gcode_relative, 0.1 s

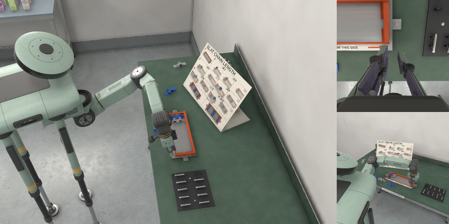R 542 -402 951, 19 -6 -98, -31 -95 0, 20. Base. Camera 70 -1339 2349, 30 61 -73, 90 -44 -1

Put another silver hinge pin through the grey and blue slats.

G91 G1 X-9.1 Y-21.8 Z-2.0 A-0.3 B-0.9 C0.0 S19.8
